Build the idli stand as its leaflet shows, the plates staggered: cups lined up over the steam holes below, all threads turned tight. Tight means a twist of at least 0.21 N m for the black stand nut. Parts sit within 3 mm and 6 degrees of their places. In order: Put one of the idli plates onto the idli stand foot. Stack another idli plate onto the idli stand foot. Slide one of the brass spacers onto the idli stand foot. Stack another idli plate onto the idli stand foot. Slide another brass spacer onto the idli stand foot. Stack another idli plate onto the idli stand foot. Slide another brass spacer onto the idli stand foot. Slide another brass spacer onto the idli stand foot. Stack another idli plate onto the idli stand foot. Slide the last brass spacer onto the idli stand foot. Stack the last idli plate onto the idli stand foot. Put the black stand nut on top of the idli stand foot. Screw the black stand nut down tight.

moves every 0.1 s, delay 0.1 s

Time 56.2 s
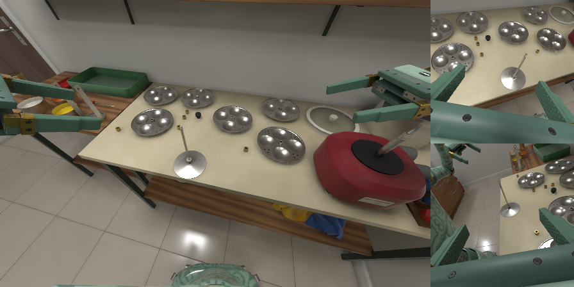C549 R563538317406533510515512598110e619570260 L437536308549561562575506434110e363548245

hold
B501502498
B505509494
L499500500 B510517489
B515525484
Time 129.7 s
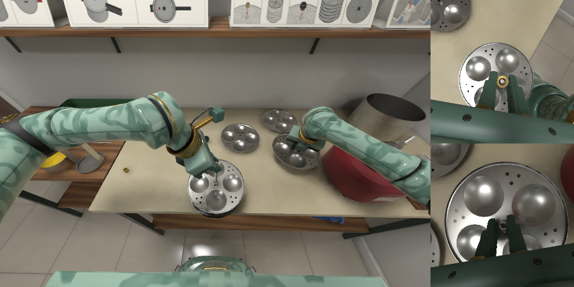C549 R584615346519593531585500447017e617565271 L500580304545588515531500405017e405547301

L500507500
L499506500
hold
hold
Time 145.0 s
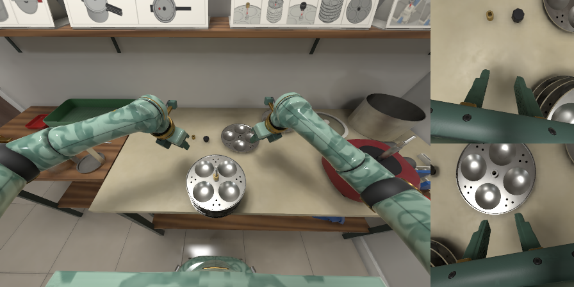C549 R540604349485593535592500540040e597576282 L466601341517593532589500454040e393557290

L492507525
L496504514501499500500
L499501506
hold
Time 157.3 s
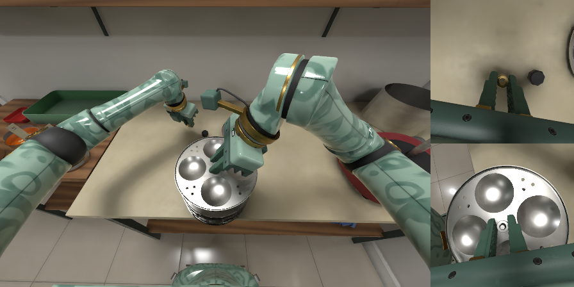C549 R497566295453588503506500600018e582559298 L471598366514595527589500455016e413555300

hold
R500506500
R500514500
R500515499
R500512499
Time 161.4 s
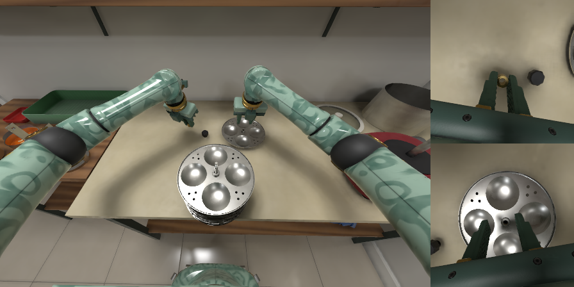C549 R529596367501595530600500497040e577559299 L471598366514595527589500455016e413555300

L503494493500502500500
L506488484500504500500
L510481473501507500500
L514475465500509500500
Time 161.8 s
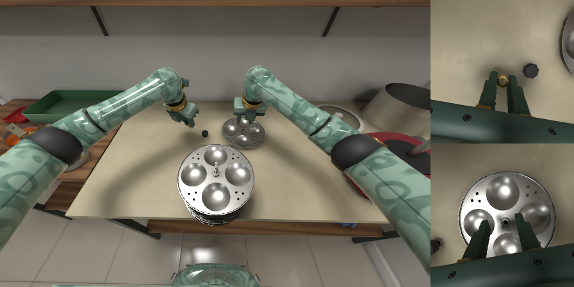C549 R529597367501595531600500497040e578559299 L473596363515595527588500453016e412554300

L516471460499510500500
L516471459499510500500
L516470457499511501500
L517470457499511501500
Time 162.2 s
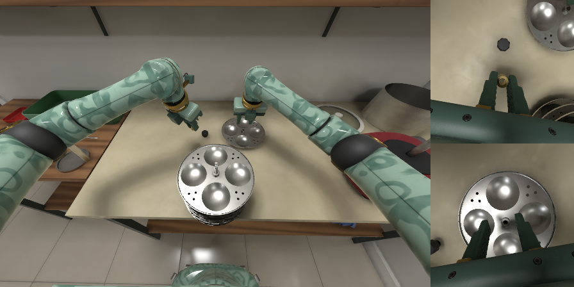C549 R529597367501595531600500497040e578559299 L479585347519595526581500441016e407549299

L517470458499510500500
L517470458499511500500
L516471458499511500500
L517470457499511500500
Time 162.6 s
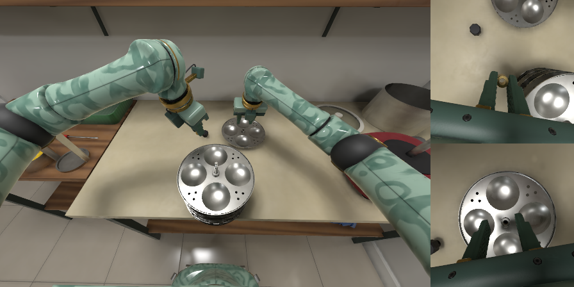C549 R529597367501595531600500497040e578559299 L487571327522595522569500428016e406540301

L517470457500510500500
L517472458500509500500
L516476458499510500500
L516481458499510500500
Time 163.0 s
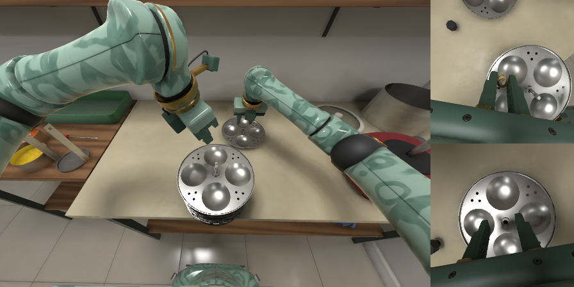C549 R529597367501595531600500497040e578559299 L493559310525595519558501419016e410529303

L514490463499509500500
L512500471499508500500
L507509483
L503512492
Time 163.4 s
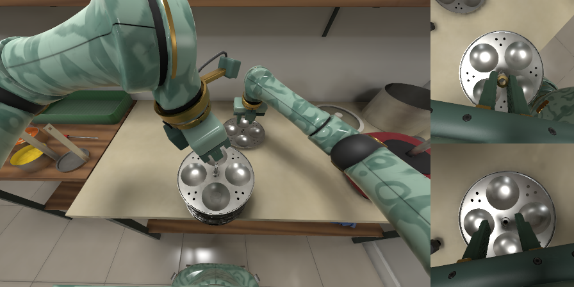C549 R529597367501595531600500497040e577559299 L499557296527595515548500412016e416523304

L501508497
hold
hold
L500499500
R500501499
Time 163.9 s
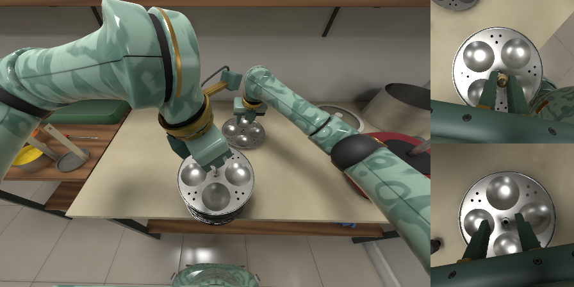C549 R529596367501595531600500497040e578559299 L499560295527595515548500412016e417525305

R500509498 L500500500
R501517498 L500501501
R501519498 L500503501
R500516498 L500504500
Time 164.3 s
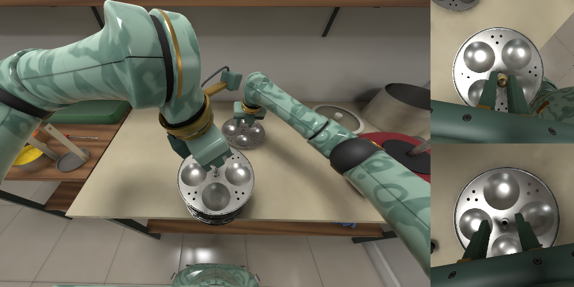C549 R529601367501595531600500497040e578561298 L499560296527595515548500412016e416526305

R500514498 L499505499
R500511499 L499507499
R500506500 L500508499
R500502500500500500461 L500508500
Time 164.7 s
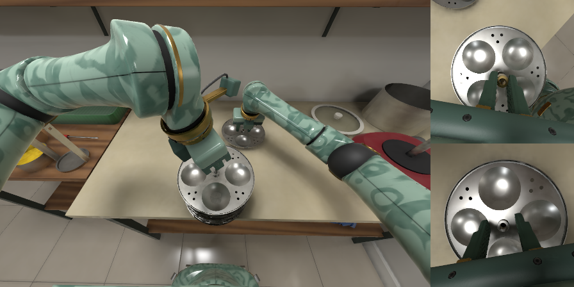C549 R529607366501595531600500497040e578564297 L499563296527595515548500412016e416528305

L500507500
L500506499
R500500500
R500498500
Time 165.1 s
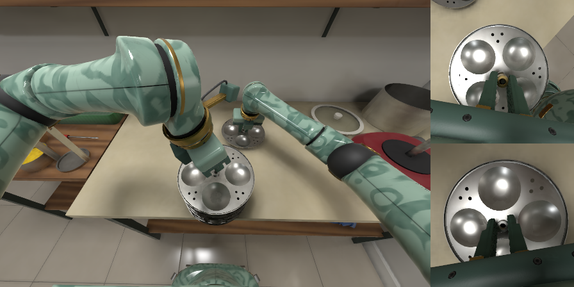C549 R529607366501595531600500497017e578564297 L499565296528595515548500412016e416530305

R500491500
R500482500
R500474500
R500472500
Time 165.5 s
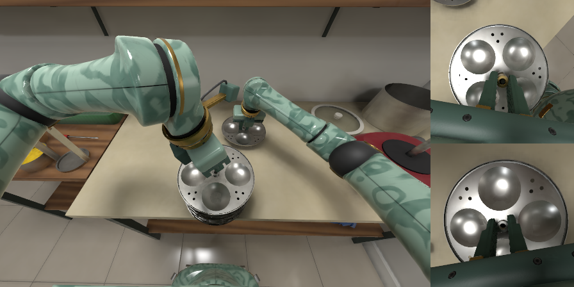C549 R529603366501595531600500497018e578563297 L499565296528595515548500412016e416530305

R500481500
hold
hold
hold
hold
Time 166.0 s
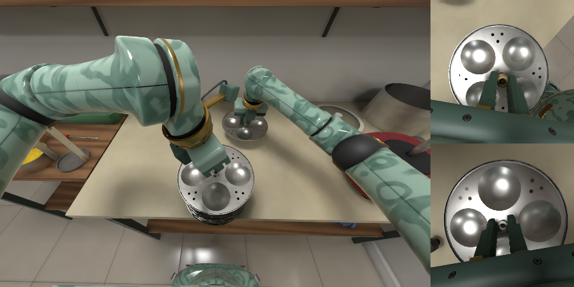C549 R529596366501595531600500497018e578559299 L499565296528595515548500412016e416530305

hold
L500501499
L500498499
hold
R500498499 L500499499
L500501499
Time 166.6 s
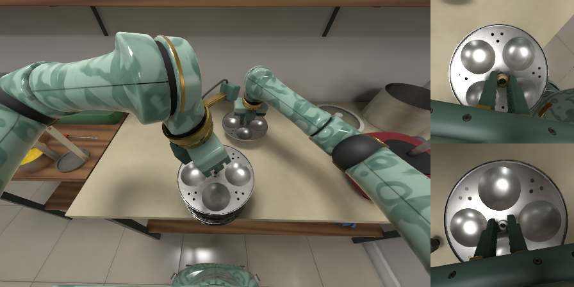C549 R529596366501595530600500497018e578559299 L499564295527595515548500412016e416529305

L500502499
L500503499
L500504499
hold
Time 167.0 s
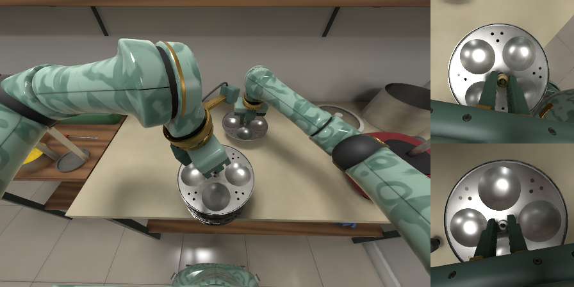C549 R529596366501595530600500497018e578559299 L499565295527595515548500412016e416530305

hold
hold
L500507499e501511500
L500514499
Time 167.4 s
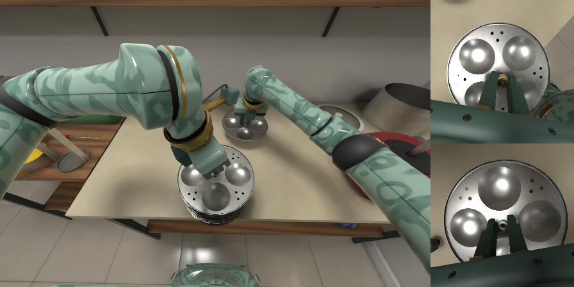C549 R529596366501595530600500497018e578559299 L499566295527595515548500412016e416531305

L500514500
L500510500501500500524
L500505499
L500501499500500500500
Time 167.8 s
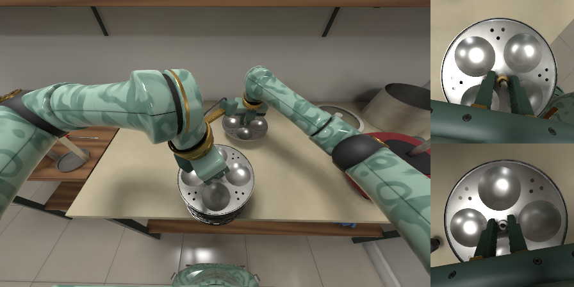C549 R529596366501595530600500497018e578559299 L499572295527595515548500412038e416536305

hold
L499498499
L492492495
L483486494
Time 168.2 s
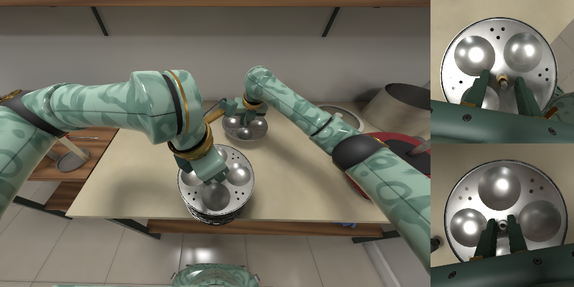C549 R529596366501595530600500497018e578559299 L499572295527595515548500412040e416537305

L476484504500496500500
L472485518501492499500
L472490532501489499500
L473496540501486499500
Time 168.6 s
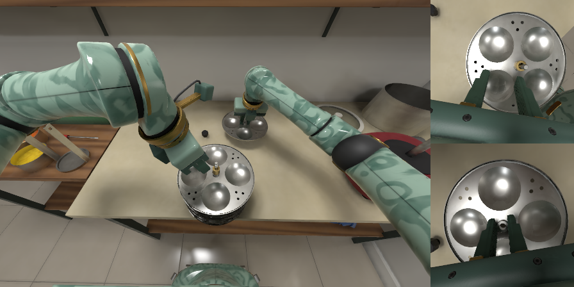C549 R529596366501595530600500497018e578559299 L488565299527594518554500416040e406532301

L474503543501485499500
L474509543501485499500
L474515542502485500500
L476520540502486500500
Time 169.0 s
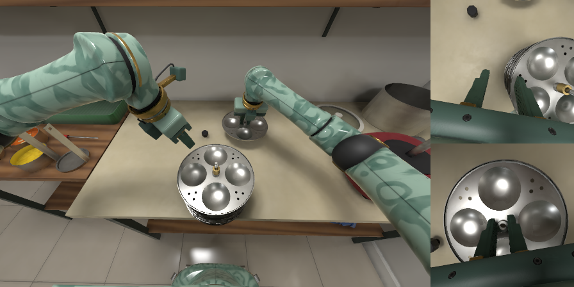C549 R529596366501595530600500497018e578559299 L477567318524594524571500430040e396535295

L477526537502486499500
L478529536502487499500
L480529533502487499500
L482527530502488499500
